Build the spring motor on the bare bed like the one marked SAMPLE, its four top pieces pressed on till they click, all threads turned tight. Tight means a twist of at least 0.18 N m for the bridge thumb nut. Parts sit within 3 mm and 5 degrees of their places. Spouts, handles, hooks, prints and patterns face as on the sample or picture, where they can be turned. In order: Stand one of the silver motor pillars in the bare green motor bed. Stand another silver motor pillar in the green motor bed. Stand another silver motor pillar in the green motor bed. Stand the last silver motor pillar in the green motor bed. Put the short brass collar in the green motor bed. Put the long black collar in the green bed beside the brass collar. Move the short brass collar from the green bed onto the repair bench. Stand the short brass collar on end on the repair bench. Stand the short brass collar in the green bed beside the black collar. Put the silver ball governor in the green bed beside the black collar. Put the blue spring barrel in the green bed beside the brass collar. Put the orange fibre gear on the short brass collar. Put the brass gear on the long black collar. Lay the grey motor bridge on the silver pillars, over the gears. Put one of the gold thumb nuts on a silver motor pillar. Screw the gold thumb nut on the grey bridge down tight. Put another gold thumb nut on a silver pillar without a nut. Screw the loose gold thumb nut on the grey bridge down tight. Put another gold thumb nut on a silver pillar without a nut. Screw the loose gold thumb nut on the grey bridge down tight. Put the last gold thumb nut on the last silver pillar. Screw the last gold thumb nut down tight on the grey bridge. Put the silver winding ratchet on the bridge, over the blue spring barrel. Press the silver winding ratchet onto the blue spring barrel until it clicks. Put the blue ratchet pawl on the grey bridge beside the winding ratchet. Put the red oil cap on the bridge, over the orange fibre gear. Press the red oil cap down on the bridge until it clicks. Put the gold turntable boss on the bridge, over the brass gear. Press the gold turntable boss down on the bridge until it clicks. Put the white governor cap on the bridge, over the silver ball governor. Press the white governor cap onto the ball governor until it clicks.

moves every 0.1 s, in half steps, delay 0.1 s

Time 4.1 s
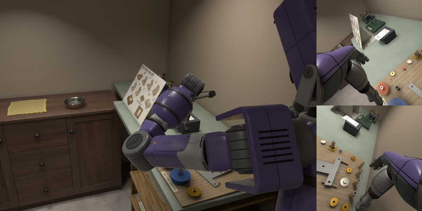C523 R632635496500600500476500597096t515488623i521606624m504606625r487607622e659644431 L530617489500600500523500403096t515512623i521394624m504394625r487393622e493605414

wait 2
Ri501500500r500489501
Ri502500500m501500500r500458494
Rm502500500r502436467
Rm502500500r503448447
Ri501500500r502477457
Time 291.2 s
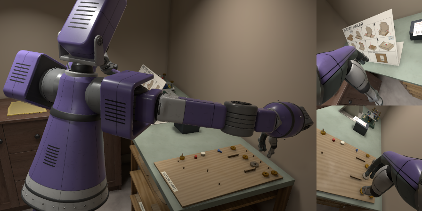C523 R617639471499600499484501599029t515525625i524569625m506569625r490540566e561576417 L451617576500600500458500409096t515512623i521394624m504394625r487393622e374604541

B492493495
hold
hold
hold
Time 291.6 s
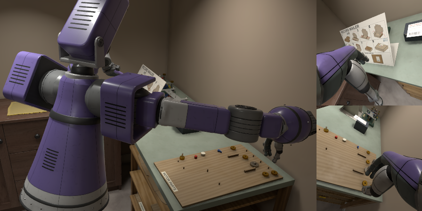C523 R618639465499600499485501599029t515525625i524569625m506569625r490540566e562576410 L454617572500600500457500410096t515512623i521394624m504394625r487393622e377604537

hold
hold
hold
hold
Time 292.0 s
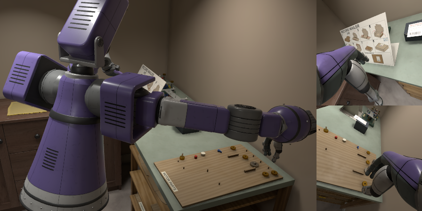C523 R618639465499600499485501599029t515525625i524569625m506569625r490540566e562576410 L453617573500600500457500410096t515512623i521394624m504394625r487393622e377604538

R501502502500502500500
R506514510500510500500
R511530522500524500500
R517552536500540500500
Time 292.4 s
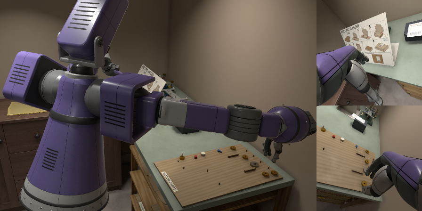C523 R619641467499600499490501599029t515525625i524569625m506569625r490540566e562577411 L453617573500600500457500410096t515512623i521394624m504394625r487393622e377604538

R523568549502552499500
R526578554501558497500
R526574554501558497500
R521556541502546499500
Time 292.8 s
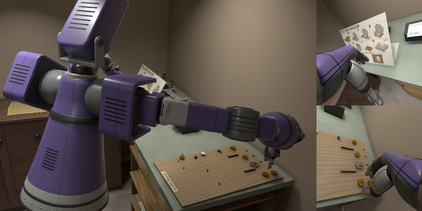C523 R623654476499600499526501597029t515525625i524569625m506569625r490540566e563580414 L453617573500600500457500410096t515512623i521394624m504394625r487393622e377604538

R514534527502528499500
R507518512501514497500
hold
hold
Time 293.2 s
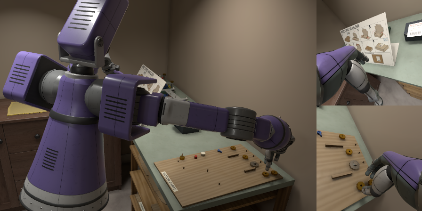C523 R626661481500600500543500590029t515525625i524569625m506569625r490540566e563583420 L453617573500600500457500410096t515512623i521394624m504394625r487393622e377604538

hold
R500524500500500500500
R500546500
R500558500
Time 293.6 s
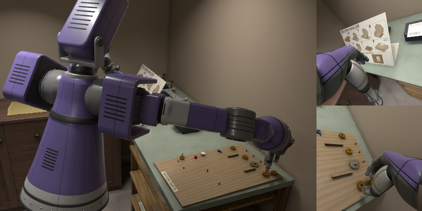C523 R626664481500600500543500590029t515525625i524569625m506569625r490540566e563583420 L453617573500600500457500410096t515512623i521394624m504394625r487393622e377604538

R500548500
R499530498
hold
hold
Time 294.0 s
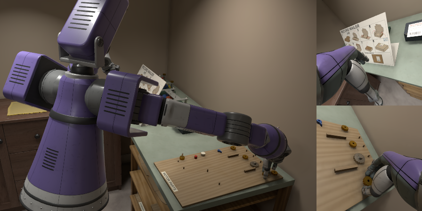C523 R626672481500600500543500590029t515525625i524569625m506569625r490540566e562589425 L453617573500600500457500410096t515512623i521394624m504394625r487393622e377604538

R500500500t500504500i500498500m500497500
Rt500506500i500495500m500495500
Rt500506500m500495500
Rt500505500i500495500m500495500
Rt500501500i500499500m500499500
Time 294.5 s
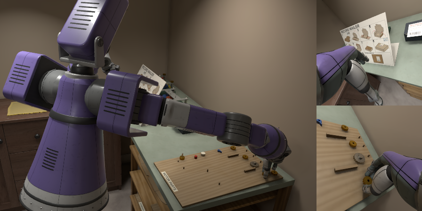C523 R626672481500600500543500590022t515529625i524566625m506566625r490540566e562590425 L453617573500600500457500410096t515512623i521394624m504394625r487393622e377604538

Rt500507498i499497499m500497499r500500499
Rt501513496i499495498m500495497r500500497
Rt501515495i499494498m500494497
Rr500500497
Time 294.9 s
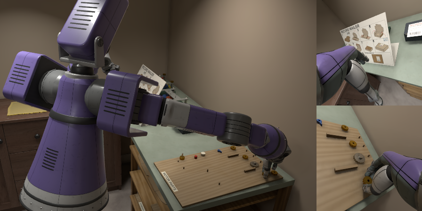C523 R626672481500600500543500590019t515530624i524565625m506565625r490540565e562590425 L453617573500600500457500410096t515512623i521394624m504394625r487393622e377604538

Rt501514496i499492498m499493498r500500497
hold
Rr500500497
hold
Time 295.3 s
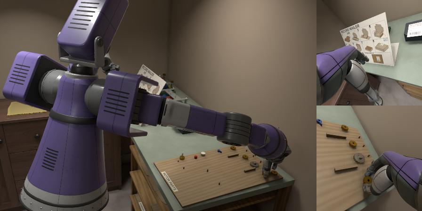C523 R626672481500600500543500590018t515531624i524564625m506564625r490540561e562590425 L453617573500600500457500410096t515512623i521394624m504394625r487393622e377604538

R501496502r500501497
R501478502
R500458496500502500500
R496442467500514500500r500501498
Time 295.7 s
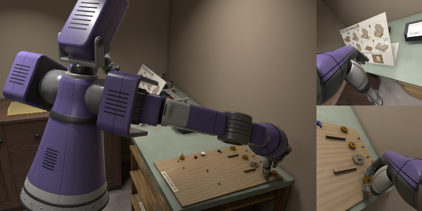C523 R626669481500600500543500590018t515531624i524564625m506564625r490541558e562589424 L453617573500600500457500410096t515512623i521394624m504394625r487393622e377604538

R490440434500528500500
R484446404500542500500
R479454389501550502500r500501499
R479458382501554502500
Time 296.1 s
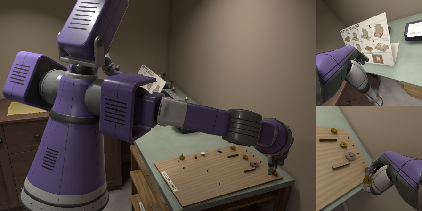C523 R624659469501600500558500581018t515531624i524564625m506564625r490542556e561579406 L453617573500600500457500410096t515512623i521394624m504394625r487393622e377604538

R480458379501554502500
R482458382500552500500e439490401
R481460385498552501500e437496412
R484462393498548501500
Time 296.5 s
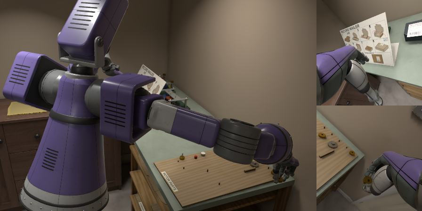C523 R620651445500600500584500555018t515531624i524564625m506564625r490543556e550575383 L453617573500600500457500410096t515512623i521394624m504394625r487393622e377604538

R486468412500540500500
R489480436498528501500
R494488464500518500500
R497494483
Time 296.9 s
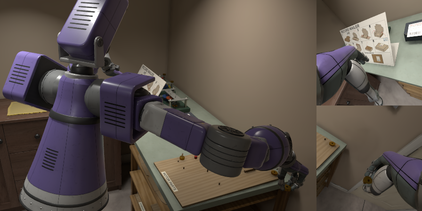C523 R617644426500600500596500527018t515531624i524564625m506564625r490543556e540574371 L453617573500600500457500410096t515512623i521394624m504394625r487393622e377604538

hold
hold
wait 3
B502502500
B504505500
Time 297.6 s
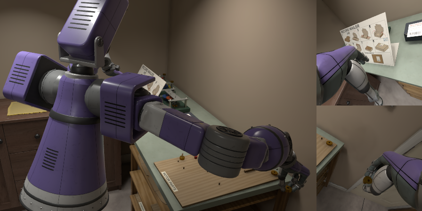C523 R617643424500600500597500525018t515531624i524564625m506564625r490543556e539574370 L453617573500600500457500410096t515512623i521394624m504394625r487393622e377604538

B507508500
R499498503 B510511500
Rt500513496m501493497 B514515500
B517519500
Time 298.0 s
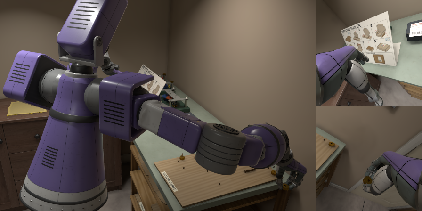C523 R615644427500600500597500525018t515531624i524564625m506564625r490543556e537574373 L452617575500600500457500410096t515512623i521394624m504394625r487393622e375604541

R499500503 B519521500
B522524500
B524527500
B527530500
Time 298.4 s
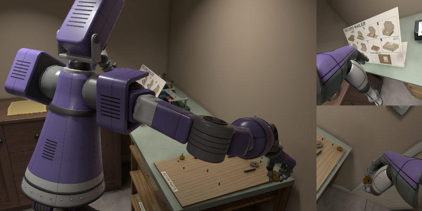C523 R612644437500600500597500525018t515531624i524564625m507564625r490543556e533574384 L448617585500600500457500410096t515512623i521394624m504394625r487393622e371604552

B529532500
B531534500
B532536500
B534538500
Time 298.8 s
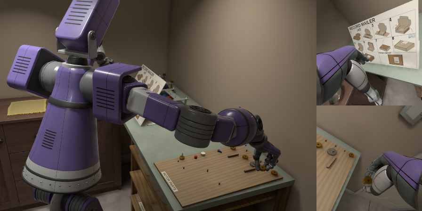C523 R604644454500600500597500525018t515531624i524564625m507564625r490543556e527574400 L441617603500600500457500410096t515512623i521394624m504394625r487393622e364604568

B535539499
B536540499
B537541500
B537541500
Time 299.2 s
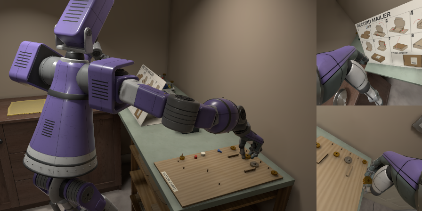C523 R597644471500600500597500525018t515531624i524564625m507564625r490543556e518574420 L434617620500600500457500410096t515512623i521394624m504394625r487393622e356604588

B538542500
B539542500
Rt502514496 B538542500
B536541500
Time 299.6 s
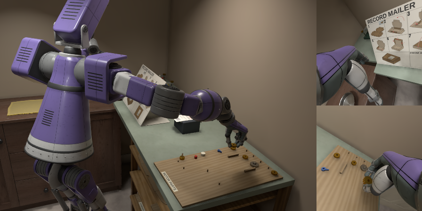C523 R587644495500600500597500525018t515531624i524564625m507564625r490543556e510574441 L424617644500600500457500410096t515512623i521394624m504394625r487393622e348604609

B536540500
B535538500
B534538500
B533536500
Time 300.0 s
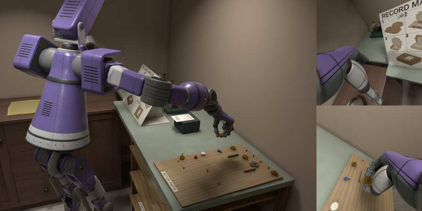C523 R579643515500600500597500525018t515530624i524564625m507564625r490543556e501574461 L415617664500600500457500410096t515512623i521394624m504394625r487393622e339604629

B530534500
B528531499
B526529499
B524526500
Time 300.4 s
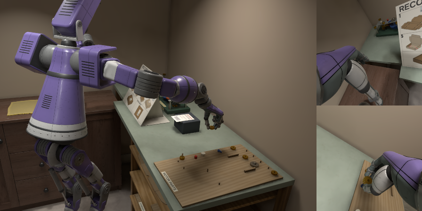C523 R572644533500600500597500525018t515530624i524564625m507564625r490543556e494574479 L408617682500600500457500410096t515512623i521394624m504394625r487393622e332604647

B521524500
B518521500
B516518500
B513514500
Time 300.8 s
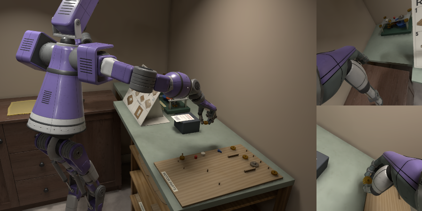C523 R567644544500600500597500525018t515530624i524564625m507564625r490543556e489574491 L404617693500600500457500410096t515512623i521394624m504394625r487393622e327604659

B510511500
B507507500
B504504500
B502501503
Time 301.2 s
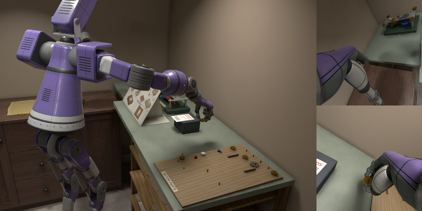C523 R564644551500600500597500525018t515530624i524564625m507564625r490543556e486574497 L401617700500600500457500410096t515512623i521394624m504394625r487393622e324604665

B503500511
B506500524
B510500537
B513500549
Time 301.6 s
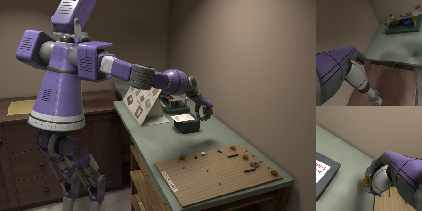C523 R565644558500600500596500528018t515530624i524564625m507564625r490543556e489574502 L397617702500600500459500409096t515512623i521394624m504394625r487393622e322604665

B516500558
B518501568
B520501574
B521501580
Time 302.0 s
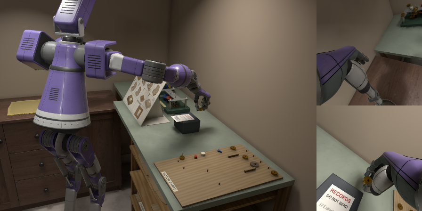C523 R567644592500600500590500543018t515530624i524564625m507564625r490543556e501574524 L379617708500600500474500403096t515512623i521394624m504394625r487393622e310604659

B522501582
B522501581
B521500579
B520500575
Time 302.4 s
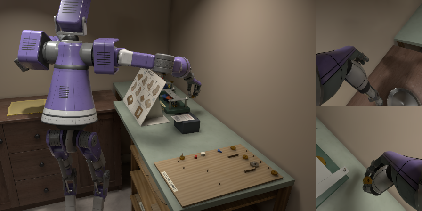C523 R560644642500600500578500562018t515530624i524564625m507564625r490543556e511574560 L350617711500600500497500400096t515512623i521394624m504394625r487393622e295604647

B518501569
B516501561
B514500552
B511500542
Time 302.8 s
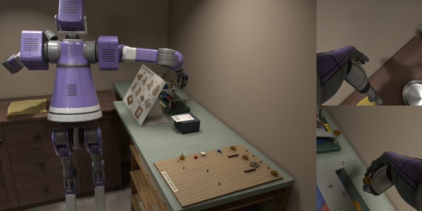C523 R545644682500600500564500577018t515530624i524564625m507564625r490543556e514574593 L326617708500600500517500402096t515512623i521394624m504394625r487393622e284604635

B508500529
B504500516
hold
hold
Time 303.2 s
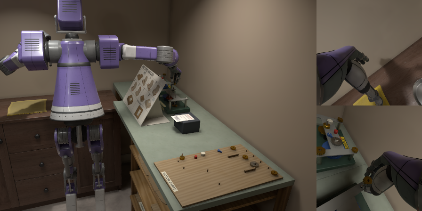C523 R536644700500600500557500582018t515530624i524564625m507564625r490543556e512574607 L315617705500600500526500404096t515512623i521394624m504394625r487393622e280604628

hold
hold
hold
hold
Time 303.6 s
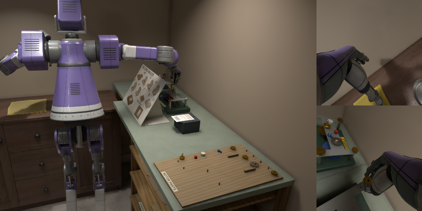C523 R536644699500600500557500582018t515530624i524564625m507564625r490543556e513574607 L315617705500600500526500404096t515512623i521394624m504394625r487393622e280604628

Rt503514497i498492498
hold
hold
hold
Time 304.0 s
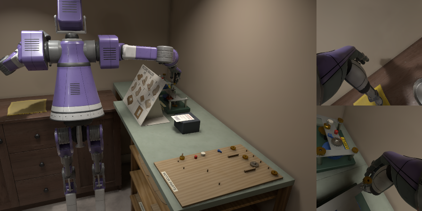C523 R536644699500600500557500582018t517530625i524564625m507564625r490543556e513574607 L315617705500600500526500404096t515512623i521394624m504394625r487393622e280604628

R500510496t500514495
R498518492
R499518494
R501512497
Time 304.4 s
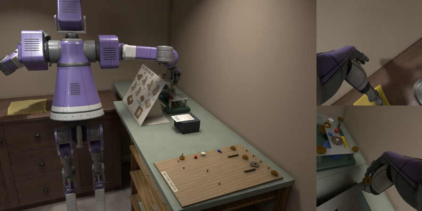C523 R536645698500600500557500582018t517530624i523564625m507564625r490543556e512574607 L315617705500600500526500404096t515512623i521394624m504394625r487393622e280604628

R500506500
hold
hold
hold
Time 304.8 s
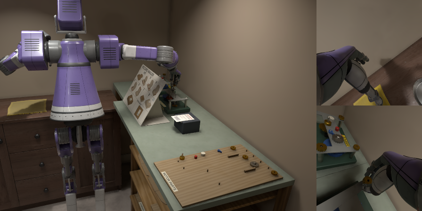C523 R536647698500600500557500582018t517530624i523564625m507564625r490543556e513574607 L315617705500600500526500404096t515512623i521394624m504394625r487393622e280604628

R502500499t499514496m499494498
R502502499499500503500
R502504499
R500508500
R500512500
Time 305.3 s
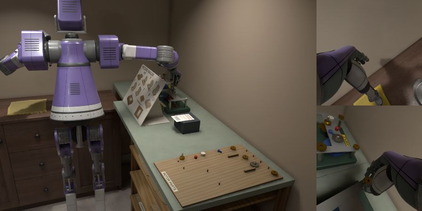C523 R536647698499600500557501582018t515531624i523564625m506564625r490543556e513574607 L315617705500600500526500404096t515512623i521394624m504394625r487393622e280604628

R500512500
R500512500
R501512497
R501512497
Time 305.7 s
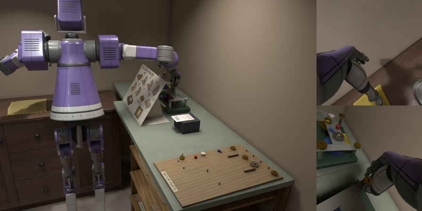C523 R536650698499600500557501582018t515531624i523564625m506564625r490543556e513574608 L315617705500600500526500404096t515512623i521394624m504394625r487393622e280604628

R500510500
R500500500
R501498497
hold
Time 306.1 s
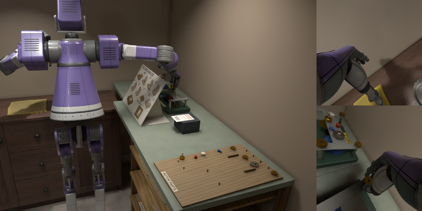C523 R536651698499600500557500582018t515531624i523564625m506564625r490543556e513574609 L315617705500600500526500404096t515512623i521394624m504394625r487393622e280604628

hold
hold
hold
R499500498500536500500t501512497
R500502500500574500500t500505499i500496499m500497499
